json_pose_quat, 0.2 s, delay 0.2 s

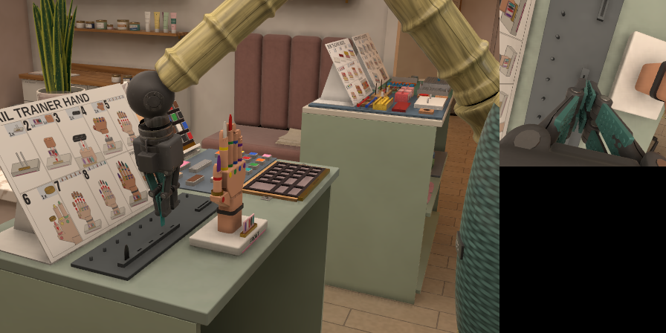R 753 -54 75, -4 -17 -99, -98 18 1, 1. Camera 367 899 481, 21 -93 -30, -97 -23 2
{"arm": {"position": [0.753, -0.054, 0.075], "rotation": [0.068, 0.639, -0.765, 0.053], "gripper": 0.001}}

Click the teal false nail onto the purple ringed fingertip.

{"arm": {"position": [0.716, -0.077, 0.162], "rotation": [0.069, 0.639, -0.765, 0.053], "gripper": 0.000}}
